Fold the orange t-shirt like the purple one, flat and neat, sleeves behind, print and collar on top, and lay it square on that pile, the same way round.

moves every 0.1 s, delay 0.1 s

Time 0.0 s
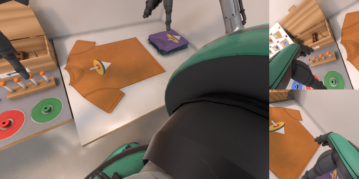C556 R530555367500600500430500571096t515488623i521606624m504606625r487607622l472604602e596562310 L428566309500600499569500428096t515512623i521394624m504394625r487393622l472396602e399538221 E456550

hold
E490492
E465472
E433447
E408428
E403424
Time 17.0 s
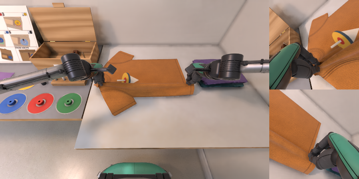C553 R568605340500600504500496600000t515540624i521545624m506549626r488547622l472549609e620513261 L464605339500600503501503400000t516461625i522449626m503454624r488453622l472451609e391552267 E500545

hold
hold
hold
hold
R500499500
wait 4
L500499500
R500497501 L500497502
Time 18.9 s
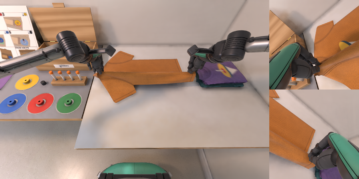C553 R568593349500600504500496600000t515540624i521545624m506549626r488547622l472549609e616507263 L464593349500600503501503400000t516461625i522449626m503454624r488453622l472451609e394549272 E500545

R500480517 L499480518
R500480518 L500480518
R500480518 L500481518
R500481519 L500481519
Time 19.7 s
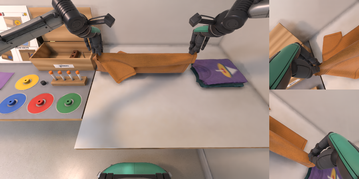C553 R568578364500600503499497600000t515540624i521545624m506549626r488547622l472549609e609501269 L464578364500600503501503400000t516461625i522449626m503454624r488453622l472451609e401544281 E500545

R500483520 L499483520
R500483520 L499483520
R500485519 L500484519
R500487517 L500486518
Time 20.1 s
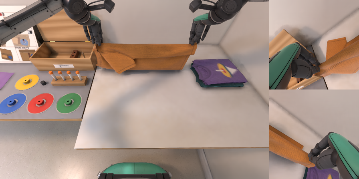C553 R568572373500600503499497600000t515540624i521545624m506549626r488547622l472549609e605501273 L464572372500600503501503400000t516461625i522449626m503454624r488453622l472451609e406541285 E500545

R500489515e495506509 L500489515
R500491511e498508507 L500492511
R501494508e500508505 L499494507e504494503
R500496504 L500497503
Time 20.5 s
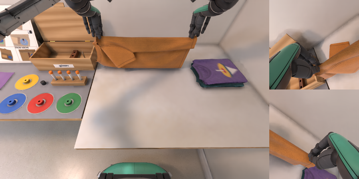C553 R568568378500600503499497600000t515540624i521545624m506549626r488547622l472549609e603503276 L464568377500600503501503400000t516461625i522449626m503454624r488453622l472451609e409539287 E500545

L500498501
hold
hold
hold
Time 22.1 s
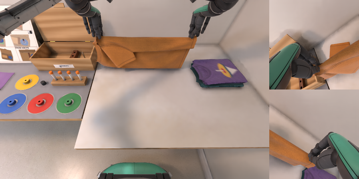C553 R569569377500600505500495600000t515540624i521545624m506549626r488547622l472549609e605504275 L464569376500600505501505400000t516461625i522448626m503454624r488453622l472451609e408540287 E500545

R500511489504500500500 L499512489504500500500
R500514487504500500500 L500513487505500500500
R500515486505500500500 L500515485505500500500
R500516485505500500500 L500516484505500500500
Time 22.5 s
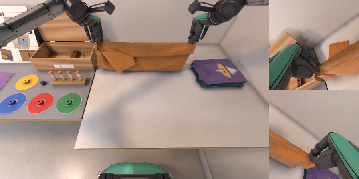C553 R569575372500599511500489599000t514540624i521545624m506549626r488547622l472549609e608504271 L464575372500599511501511401000t516461625i522448626m503454624r488453622l472451609e403543282 E500545

R500516484505500500500 L500516484505500500500
R500516484505500500500 L500516484505500500500
R500516484505500500500 L500516485505500500500
R500516484505500500500 L500516484505501500500
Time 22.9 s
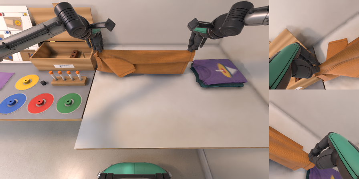C553 R568581366500598518500482598000t514540624i521545624m506549626r488547622l472549609e613507268 L464582366500598519501519402000t516461625i522448626m503454624r488453622l472451609e398547277 E500545

R501516484505500500500 L500515484505501500500
R501516484506500500500 L500516484505500500500
R500516484506500500500 L501516484505500500500
R500516484505500500500 L500515484505500500500e491504489
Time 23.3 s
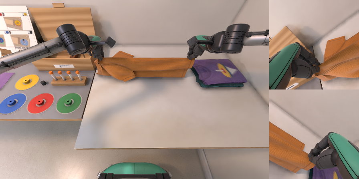C553 R568588360500597526500474597000t514540624i521545624m506549626r488547622l472549609e618513264 L464588359500597526500526403000t516461625i522448626m503454624r488453622l472451609e394550272 E500545

R500515484505500500500 L500515484505500500500
R501515483505500500500 L500516483505500500500
R501515483505500500500 L500515483505500500500
R500515483505500500500e508514491 L500515483505500500500
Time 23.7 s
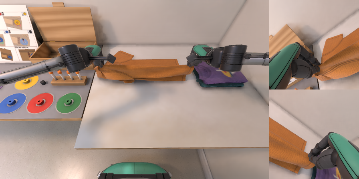C553 R569594353500595533500467595000t514540624i521545624m506549626r488547622l472549609e623520259 L464594353500594533500533406000t516461625i522448626m503454624r488453622l472451609e391552268 E500545

R500515484505500500500e506509492 L500514484505500500500
R499514484505499500500e505507493 L500514485505500500500
R500513486504500500500e505509494 L499514486504500500500
R500509489504500500500e502505496 L499509489504500500500
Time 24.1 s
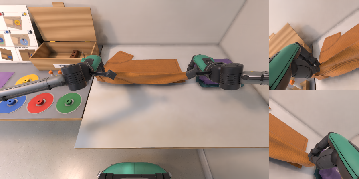C553 R568599347500592539500461592000t514540624i521545624m506549626r488547622l472549609e625524256 L464599347500592539501539408000t516461625i522448626m503454624r488453622l472451609e389555263 E500545

R500507492503500500500e502503498 L500507491
R500505494e500501500 L500506494502500501500
Re500499499
R500501499
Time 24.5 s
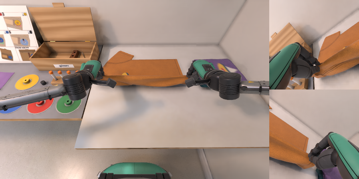C553 R568602345500591542500458591000t514540624i521545624m506549626r488547622l472549609e625524256 L464602345500591542500542409000t516461625i522448626m503454624r488453622l472451609e388556262 E500545

hold
L500499500
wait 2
R500500499501500500500
hold
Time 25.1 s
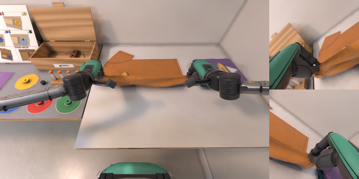C553 R568601345500591541500459591000t514540624i521545624m506549626r488547622l472549609e625524256 L464601345499591542500542409000t516461625i522448626m503454624r488453622l472451609e388556262 E500545

hold
R500501498e499497501 L500501498
R500503496e499496501 L500503495
R500505494501500500500e500498501 L500505492501500500500
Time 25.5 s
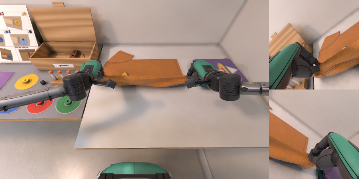C553 R568602344499591542500458591000t514540624i521545624m506549626r488547622l472549609e625524256 L464602344500591542500542409000t516461625i522448626m503454624r488453622l472451609e388556262 E500545

R500507491e501501498 L500507491
R501508489502500500500e502503497 L500507489502500500500
R501509488502500500500 L500510487
R500509488502500500500e501504498 L500509487502500500500
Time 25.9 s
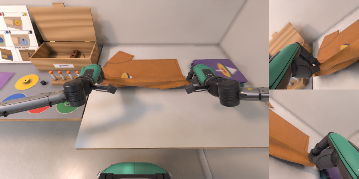C553 R569605341499590544500456590000t514540624i521545624m506549626r488547622l472549609e626525255 L464605340500590544500544410000t516461625i522448626m503454624r488453622l472451609e387557260 E500545

R500509487502500500500e500500501 L500509488
R500509487 L501509487502500500500
R500509487502500500500 L501509487
R500510486e500503501 L500509486502500500500
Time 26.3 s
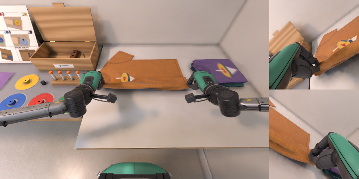C553 R569609336499589546500454589000t514540624i521545624m506549626r488547622l472549609e626526254 L464609335500589546500546411000t516460625i522448626m503454624r488453622l472451609e387559257 E500545

R500509486502500499500e498499504 L500508487
R500507487502500499500e499501502 L500508486502500500500
R500507487502500500500e501503499 L500508486
R500508487e502505497 L500508487501500500500
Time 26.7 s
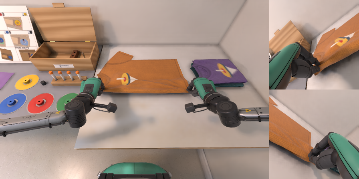C553 R569612331500587549500451587000t514540624i521545624m506549626r488547622l472549609e626527255 L464612330500588548501548412000t516460625i522448626m503454624r488453622l472451609e386560255 E500545

R500506488502500500500 L500506489501500500500
R500504491 L500504491501500500500
R500504493 L500503493501500500500
L500501497
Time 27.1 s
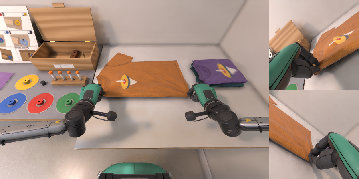C553 R569614326500586550500450586000t514540624i521545624m506549626r488547622l472549609e627529254 L464614326500587549501549413000t516460625i522448626m503454624r488453622l472451609e386561253 E500545

hold
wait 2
Rt505534482
Rt504529486i498487493m499491495r499504500l499503501 Lt504466483i496520491m502504497r499496500l499497501
Rt502508496i500507501m499507499r499514502l497513502 Lt501490495i499499499m501489502r499487501l498487502
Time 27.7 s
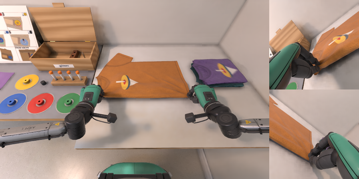C553 R569615326500586550500450586000t514540624i521546624m506549626r487547622l472549610e627529254 L464615325500587550501550413000t516460625i523448626m503454624r487453622l472451610e386561253 E500545

R500499499500499500500t501485500i501526503m499520501r499524501l499525501 L500499499t499516500i499482500m500478502r499476502l499475501
Rt500476501i501529501m498522500r500524500l501525499 Lt499524500i499479500m500472501r500477500l501473499
R500498499t500473502i500522500m499517499r501517499l502515499 L500499498t499529500i498479498m501477499r501485499l502482498
R500498499t500486501i499511499m499512499r501509499l502508499 L500499498t500515500i499488499m501488500r501492498
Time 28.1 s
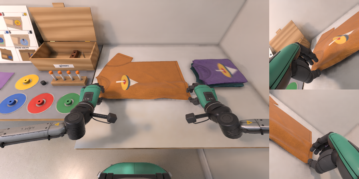C553 R569615326499587550499450586036t515521624i522573626m504570626r487573623l472575610e627529253 L464614325500587550501550413038t515479625i522428626m503426625r487428622l472423610e386561253 E500545

R500498498r501504499l501504499 L500498498t500504500i499495499m501497500r501495499
R500498497 L500497498i500499500
R500496497 L500496497m500501500r500498500
R500495497l500501500 L500495496
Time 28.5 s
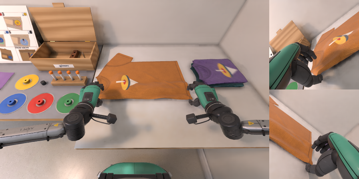C553 R569614325499586550499450586045t515516625i521577626m504577625r488577622l473579609e628529251 L464613324500587550501550413046t515484625i521423625m504423625r488423621l472421609e385561252 E500545

R501494497499501500500 L500494497
R501493497498500500500 L500492498498500500500
R501488498497500500500 L500489499497500500500
R501485500496500500500e505497482 L500485499496500500500e499495500
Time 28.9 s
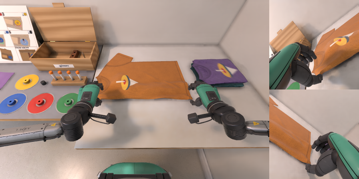C553 R569610324500588548499452588046t515516625i521577626m504577625r488577622l472579609e630530245 L464610323500588548501548412046t515484625i521423625m504423625r488423622l472421609e385559252 E500545

R499482502494500500500 L500482502495500500500e497489504
R499480506493500500500 L499480506493500500500
R499480510493500500500 L499480511493500500500
R500482514494500500500 L500482514493500500500
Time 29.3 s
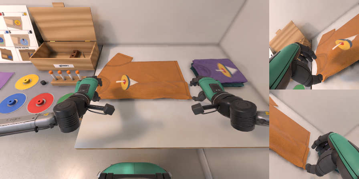C553 R569603325499592540499460592046t515516625i521577626m504577625r488577622l473579609e630524243 L464603325500591540501540409046t515484625i521423625m504423625r488423622l472421609e384555254 E500545

R500484517494500500500 L501485517493500500500
R499486519493500500500 L500487519493500500500
R498488520493500500500 L500489520494500500500
R498490521493500500500 L499490521494500500500
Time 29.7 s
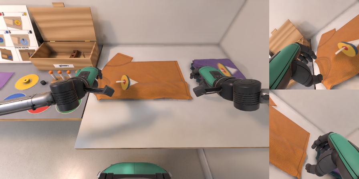C553 R568598332499595531499469595046t515516625i521577626m504577625r488577622l473579609e625513249 L464598332500595531501531405046t515484625i521423625m504423625r488423622l472421609e385553258 E500545

R498492522494500500500 L500492521494500500500
R498494522494500500500 L500493522494500500500
R498496522494500500500 L500495522494500500500
R498496522494500500500e476477522 L499496522493500499500e508495514
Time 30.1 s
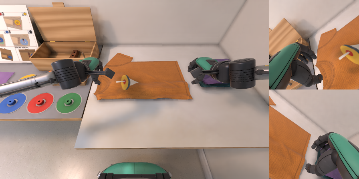C553 R568596341499597523499477597046t515516625i521577626m504577625r488577622l473579609e618504258 L464595340500597523501523403046t515484625i521423625m504423625r488423622l472421609e388552264 E500545

R498497520494500500500e476480520 L499498520494500500500e508495513
R498498517495500500500 L500499517495500500500
R499499513496500500500 L500500513496500500500
R500499509e492498508 L500499509
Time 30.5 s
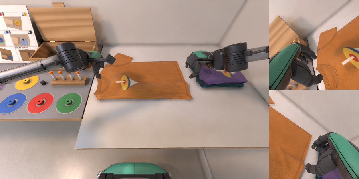C553 R567595348499599515499485599046t515516625i521577626m504577625r488577622l473579609e610498265 L464595347500599515501515401046t515484625i521423625m504423625r488423622l472421609e391551269 E500545

R500499505499500500500e498501503 L500500505499500500500
Re501503501
hold
hold
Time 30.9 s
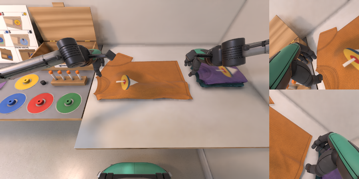C553 R567595349499599514499486599046t515516625i521577626m504577625r488577622l473579609e609498266 L464595349500599514500514401046t515484625i521423625m504423625r488423622l472421609e392551270 E500545

hold
R500501504t500505500i500495500m500495500r500496500l500495500 L499501503t500495500i500505500m500504500r500504500l501504500
R499502509499500499500t500509499m500498500e498504506 L499501507t500491499i500504500m500503500
R499503515498500499500t500502500i500498500r500498500l500499500e497507510 L499503513498499500500t500497500i500501500m500502500r500502500l500502500
R499504520498500500500t500505499i500496499m500498500r500498500l500499500e495509513 L499505518t500496499i500502500m500502500r500501500l500501500
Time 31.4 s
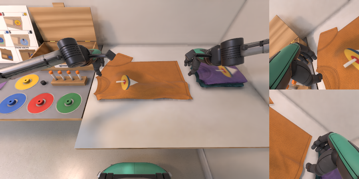C553 R567595351500599513499487599036t515522624i521573626m504574625r488574622l472575609e608499268 L464595350500599514501514401037t515478624i521427625m504426625r488426622l473425609e393551271 E500545

R498506523498499500500t500499500i500499500m500498500e492509516 L499507521498499500500t500501500i500501500r500501500
R498508524498499500500e492512517 L499510520498499500500t500501500
R498509523498499500500i500501500e492514517 L499510520497499500500
R499511522497500500500e493517517 L499513518
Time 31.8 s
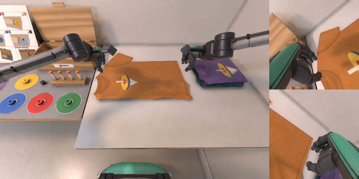C553 R566598360500600510498490599035t515522624i521572626m504573625r488573622l472575609e605504275 L463599358500600510502510401035t515478624i521428625m504428625r488427622l473425609e397552275 E500545

R498515521e493518516 L499515516498500500500
R498516520498499500500e493520516 L499517514498499500500
R499520516498499500500e495522514 L499519512497499500500
R500520513498499500500 L500520510498499500500
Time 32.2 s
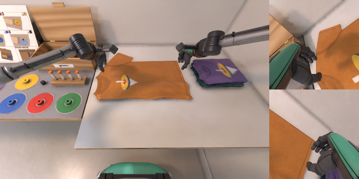C553 R565605369500600506497494600035t515522624i521572625m504572625r488573622l472575609e602511281 L463605365500600506503506400036t515479624i521428625m504428625r488427622l473425609e402554278 E500545

R500522509498500500500 L500521506498499500500
R499521506498500500500 L500520503498499500500
R500517503 L500515502
R500512501499499500500 L500510501499500500500
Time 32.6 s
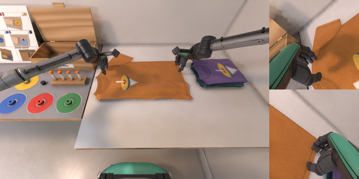C553 R565614372500600502496498600035t515522624i521572625m504572625r488573622l472575609e598517286 L463614367500600502504502400036t515479624i521428625m504428625r488427622l473425609e405557280 E500545

L500505500
R500502500500500500500
hold
hold
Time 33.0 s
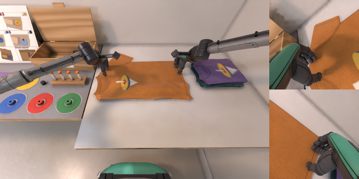C553 R565616372500600502496498600035t515522624i521572625m504572625r488573622l472575609e598518286 L463616367500600502504502400036t515479624i521428625m504428625r488427622l473425609e405558280 E500545

hold
R500500499 L500500500
R500501499 L500502500
R500503500 L500503500
R500503500 L500503499
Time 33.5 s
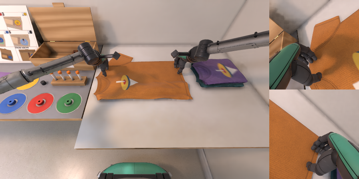C553 R565616372500600502496498600035t515522624i521572625m504572625r488573622l472575609e598518287 L463616367500600502504502400036t515479624i521428625m504428625r488427622l473425609e405558280 E500545

R500503500 L500503500
R500503500 L500503500
R500503500 L500503500
R500503500 L500503500
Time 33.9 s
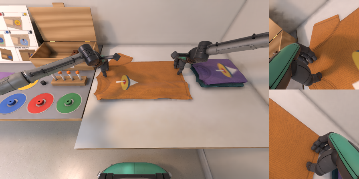C553 R565618372500600502496498600035t515522624i521572625m504572625r488573622l472575609e597519287 L463618367500600502504502400036t515479624i521428625m504428625r488427622l473425609e405559280 E500545

R500503500 L500503500
R500504500 L500504500
hold
R501504500
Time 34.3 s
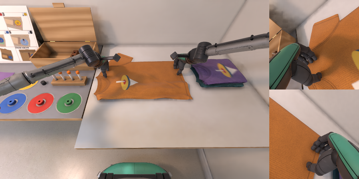C553 R565618373500600502496498600036t515522624i521572625m504572625r488573622l472575609e597520288 L463619368500600502504502400036t515479624i521428625m504428625r488427622l473425609e406559280 E500545

hold
R501504500t500499501
hold
Rt500501500i500498500m500497500r500497500l500498500 Lt500498500i500502500m500503500r500503500l500502500
Rt500505500i500496500m500495500r500495500l500495500 Lt500496500i500504500m500505500r500505500l500505500
Li500504500m500505500
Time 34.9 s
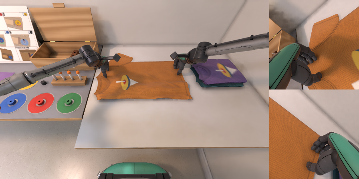C553 R565618373500600502496498600033t515522624i521570625m504570625r488570622l472573609e597520288 L463618368500600502504502400033t515478624i521429625m504430625r488430622l473427609e406559280 E500545

Ri500496500m500495500r500495500l500495500 L499504500t500496500i500504500m500505500r500505500l500505500
Rt500505500i500496500m500495500r500495500l500495500 Lt500496500i500504500m500505500r500505500l500505500
Ri500496500m500495500r500495500l500495500 Li500504500m500505500r500505500l500505500
R501503501t500505500i500496500m500495500r500495500l500495500 Lt500496500i500504500m500505500r500505500l500505500
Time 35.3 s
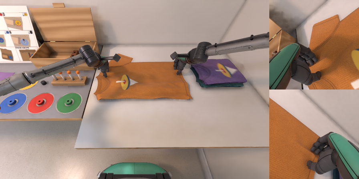C553 R565618373500600502496498600023t515526624i521565625m504564625r488564622l472567609e597520288 L463618368500600502504502400025t515475624i521434625m504436625r488436622l472433609e405559280 E500545

Rt500505500i500496500m500495500r500495500l500494500 Lt500496500i500505500m500505500r500505500l500505500
R501504501t500505500i500496500m500495500r500495500l500494500 Lt500495500m500505500r500505500l500505500
Rt500505500i500496500m500495500r500495500l500494500 Lt501495500i500505500m500505500r500505500l500505500
R500504500t500505500i500496500m500495500r500495500l500494500 Lt501495500i500505500m500505500r500505500l500505500
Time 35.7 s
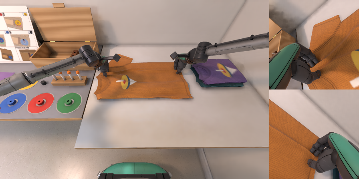C553 R565618373500600502496498600014t515531625i521561625m504558625r488558622l472559609e597520288 L463618368500600502504502400016t515471624i521439625m504442626r488442622l472439609e405559280 E500545

Rt500506500i500496500m500495500r500495500l501494500 Lt500494500i500505500m500505500r500505500l500505500
Rt501506500i500495500m500495500r500495500l501494500 Lt500494500i500505500m500506500r500505500l500506500
Rt501507500i500495500m500494500r500495500l500494500 Lt500493500i500505500m500506500r500505500l500506500
Rt501507499i500495500m500494499r500495500l500495500 Lt500492499i500505500m500506499r500505500l500506500
